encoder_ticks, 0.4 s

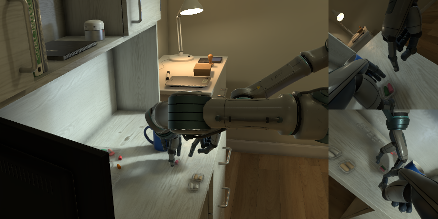R joints 102 -3 56 76 78 32 -149, 546 186 780, 0 0 -100, 66 75 0, 0, tips 33 78 94, 29 110 115, 5 29 74, -8 26 69, -19 28 65. L joints 98 63 60 85 -49 -38 -29, 601 291 775, 3 -2 -100, -74 67 -3, 54, tips 15 -13 122, 21 -82 123, 4 -82 123, -12 -83 120, -27 -83 106. Torso joints 732. Camera -447 855 1390, 84 -42 -35, -46 -89 -3
3207,2019,2683,2911,2936,2415,358,0,33,78,94,29,110,115,5,29,74,-8,26,69,-19,28,65,3160,2766,2731,3017,1486,1611,1719,54,15,-13,122,21,-82,123,4,-82,123,-12,-83,120,-27,-83,106,732

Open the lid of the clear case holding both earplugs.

3206,2019,2683,2911,2936,2415,358,0,33,78,94,29,110,115,5,29,75,-8,26,69,-18,29,65,3144,2759,2731,3008,1491,1625,1702,54,15,-13,122,21,-81,123,4,-83,123,-13,-83,120,-27,-83,106,732
